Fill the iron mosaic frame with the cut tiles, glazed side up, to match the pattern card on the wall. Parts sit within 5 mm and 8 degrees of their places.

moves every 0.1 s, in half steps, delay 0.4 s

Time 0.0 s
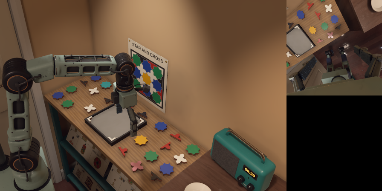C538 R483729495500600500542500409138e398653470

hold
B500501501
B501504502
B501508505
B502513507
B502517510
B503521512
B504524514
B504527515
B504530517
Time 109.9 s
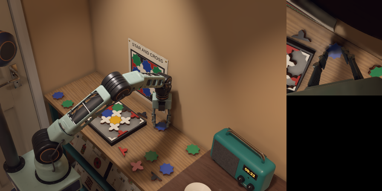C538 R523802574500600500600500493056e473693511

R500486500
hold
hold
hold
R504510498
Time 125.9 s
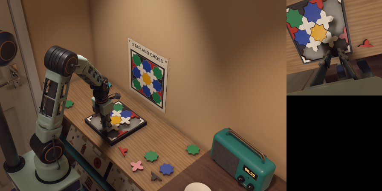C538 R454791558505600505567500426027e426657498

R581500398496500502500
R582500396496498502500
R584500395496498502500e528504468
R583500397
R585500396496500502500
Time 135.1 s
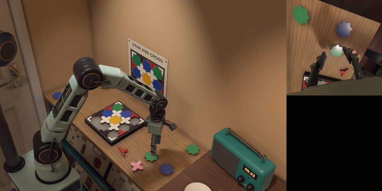C538 R518791516499600500479500402070e452667491

R513514479
R507510492499498498500
R503506496
hold
hold
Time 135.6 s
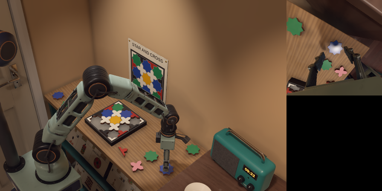C538 R526795503500600500492500400077e459670485

hold
R501512502
R500522500
R500526500
R500526500
R500520500
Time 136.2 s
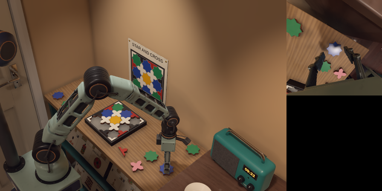C538 R527796502500600500492500400077e459671485

R502512499
hold
R500502500500500500477
hold
hold
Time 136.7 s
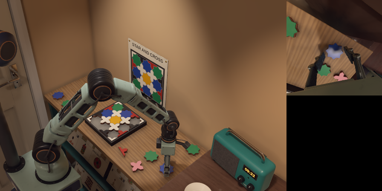C538 R527802502500600500492500400077e462673486

hold
R500498500
R500488500
R498474501
R496462505
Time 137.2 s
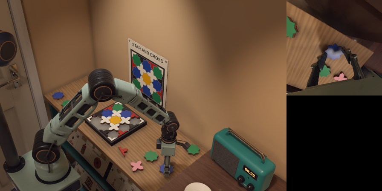C538 R527803502500600500492500400064e463673486

R491458512
R479460528498496501500
R468464541498492501500
R452472558500488500500
R442482573501486502500
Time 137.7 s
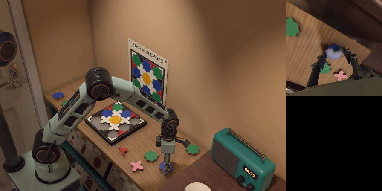C538 R526798502500600500492500400064e460671486

R434492587501484502500
R428498592500482500500
R424498594500482500500
R423498597501482502500
R425500596501482502500
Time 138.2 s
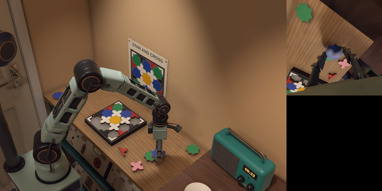C538 R516789515500600500501500400064e450665490

R428500592501482502500
R428500592500482500500e489502526
R432504588500484500500e493504529
R441510576501488502500
R451514564503490501500
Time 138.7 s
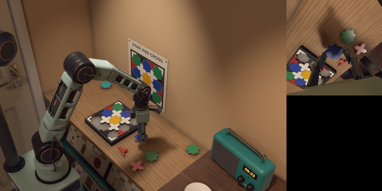C538 R496789542500600499518499402064e442663498

R464516547503492501500
R479516528
R489514513
R494508506
R498502501500498500500
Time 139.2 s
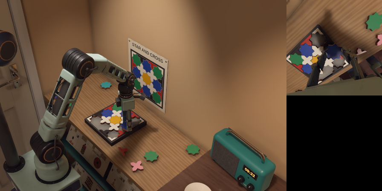C538 R478791564500600499531499405064e440664507

R500500500
R500500500500500500500
hold
hold
R502502499
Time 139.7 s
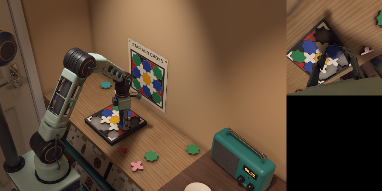C538 R475794568500600500533500406064e441666510

R502506499500502500500
R502510499
R500512500
R500514500
R500512500
R500508500
hold
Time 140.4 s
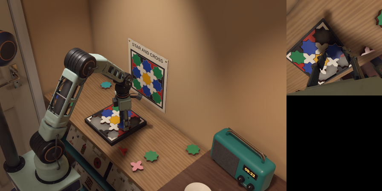C538 R475795568500600500532500405064e441666511

hold
hold
R500500500500500500510
R500500500500500500507
hold
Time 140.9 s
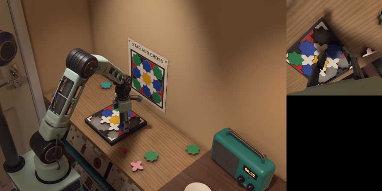C538 R475798568500600500532500405064e442667512

hold
R504494498
R510482497
R525470491
R542464481500498500500
R566470471
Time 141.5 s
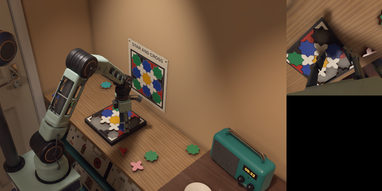C538 R475798568500600500532500405071e442667512

R589486462500498500500
R605498458500496500503
R616502454
R622500449500496500500
R626500447
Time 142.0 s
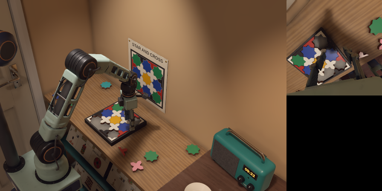C538 R484790564500600500533500406071e443666507

R627500448499498498500
R625500449499496498500e564550479
R621502450501496497503
R619506451501498497500
R608510456501498497500
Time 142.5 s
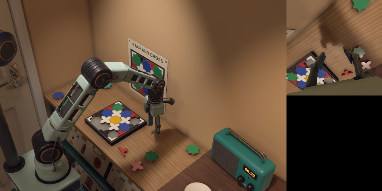C538 R516790551499600500536500407074e458674503

R592516463
R569516471499498498500
R548518480
R528516489
R513510495
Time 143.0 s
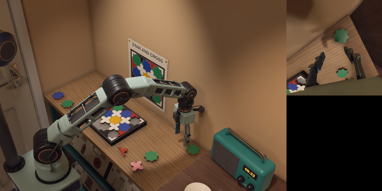C538 R549792537499600500539500408077e476691499

R504504500
hold
R500502500
hold
hold
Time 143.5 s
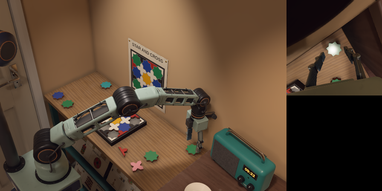C538 R561796532499600500540500408077e483702499

R500512500
R500522500
R498528501
R499524503
R500518500
R502512499
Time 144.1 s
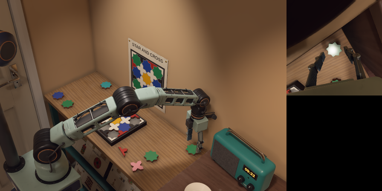C538 R561797532500600499540500408077e483702499

R500506500
R500502500500498500478
hold
hold
hold
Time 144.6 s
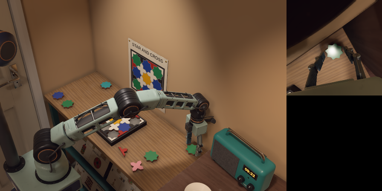C538 R561803533500600499540500408077e484705499

hold
hold
R500498500
R500488500
R498474501
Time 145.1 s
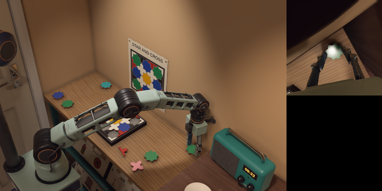C538 R561803533500600499541500409064e484705499

R493462504
R487456509
R471460518500502500500
R456464531
R434472546
R418482554501502502500
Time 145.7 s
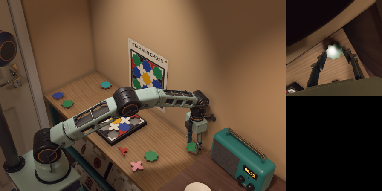C538 R560797533500600499541500409064e482700499

R404490562501504502500
R398496568
R396500569498504501500e454460521
R396500569
R396498569501502502500
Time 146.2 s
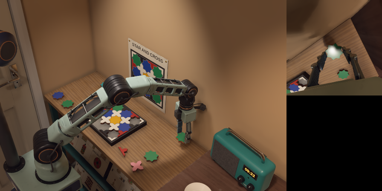C538 R543789544500600500539500408064e470685503

R398500568501504502500
R398500568
R403502565499502503500
R414508556501502502500
R431516545501502502500
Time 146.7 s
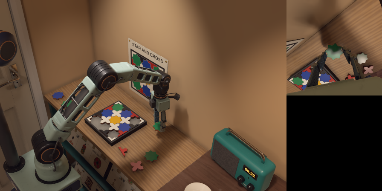C538 R518789561501600500536499407064e460677508

R449518532
R469518522
R485512510
R493506504
R498504501500502500500
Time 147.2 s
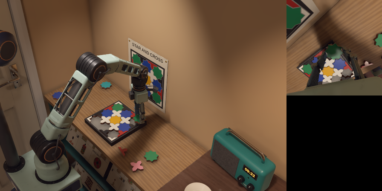C538 R493791577500600500534500406064e450674516

R500502500
hold
hold
R500502500
R500506500
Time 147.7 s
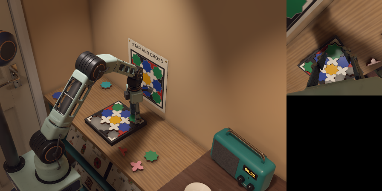C538 R488794580500600500533500406064e449674518

R500510500
R500510500
R500510500
R500510500
R500508500
R500504500
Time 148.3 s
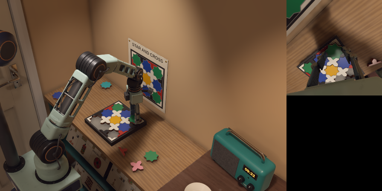C538 R488796580500600500533500406064e450675519

hold
hold
R500500500500498500510
R500500500500498500506
hold
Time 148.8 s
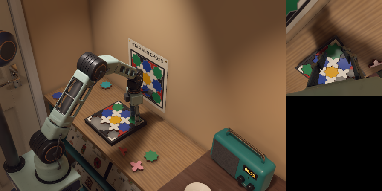C538 R488798580500600499533500406064e450676519

hold
R502498499
R502486492
R506474483
R510466465500498500503
R518468446500496500500
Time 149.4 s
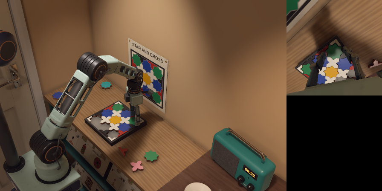C538 R488798580500600499534500406071e450676519

R527478421500494500500
R534494404500492500500
R540500389500492500500
R543502378498492501503
R540506382498492501500
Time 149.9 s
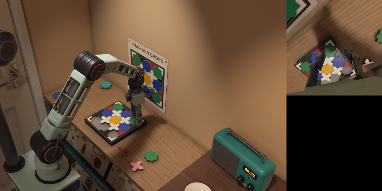C538 R491791573500600500535500406073e448671513

R539510387497492499500e510492447
R535514401499492498500e512498455
R530516417500494500500
R520518441498496501500
R514518463
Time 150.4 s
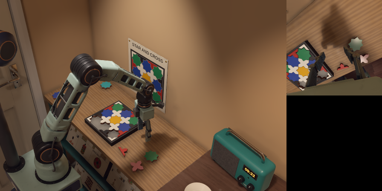C538 R502791542500600500542500409076e448666498

R507514480
R502508492
hold
R500502500
hold
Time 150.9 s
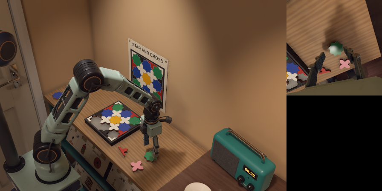C538 R509796522500600500547500412076e452666489

hold
R501510502
R501520502
R502524499
R500522500
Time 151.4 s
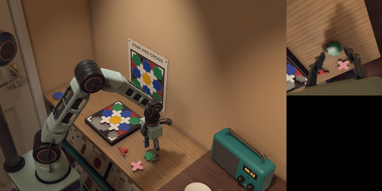C538 R509796521500600500547500412076e452666489

R500516500
R500510500
R500506500
R500502500500500500478
R500500500
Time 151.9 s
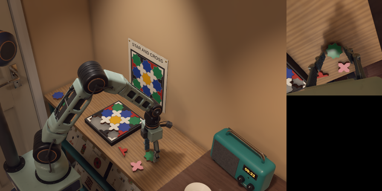C538 R509801521500600500547500412076e455668490

hold
hold
R500498500
R500488500
R498474501
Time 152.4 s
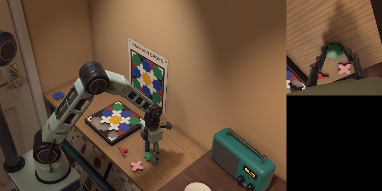C538 R509803521500600500547500412066e456669491

R493462504
R487458509
R472460520500502500500
R456466531500504500500
R436474545500506500500
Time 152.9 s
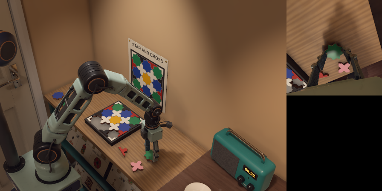C538 R509799522500600500547500411064e453667490

R421484555498508501500
R407492567498508501500
R402498570501508502500
R403500569501508502500
R408502564501508502500
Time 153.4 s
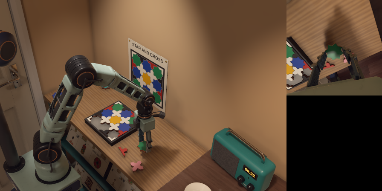C538 R499790528500600500544500410064e444662491

R420510558501508502500
R432516547501506502500
R450518534
R470516524503502501500
R483512511
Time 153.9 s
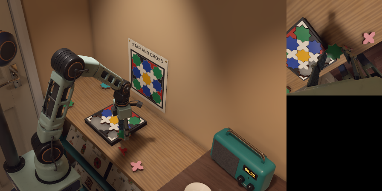C538 R473789547500600499536499407064e432658497

R493508504
hold
hold
hold
R500502500
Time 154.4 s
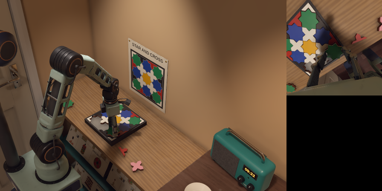C538 R461793555500600500533500406064e431659502

R503506501500502500500
R502510499
R500512500
R500512500
R500508500
R500504500
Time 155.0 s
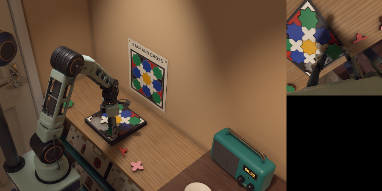C538 R461795556500600500533500405064e432660503

R500502500
hold
hold
R500500500500500500510
R500500500500500500507
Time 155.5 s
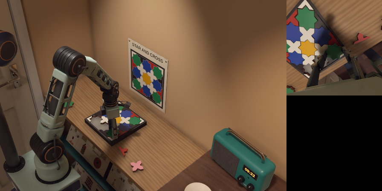C538 R461797555500600500532500405064e433661504

hold
hold
R502498499
R504488495
R508476486500498500487
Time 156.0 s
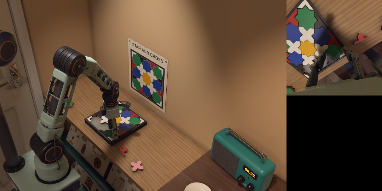C538 R461798555500600500532500405071e433661504

R517468472500494500500
R526468460498492501480
R541482441498488501500
R548502430500486500481
R547514431500486500500
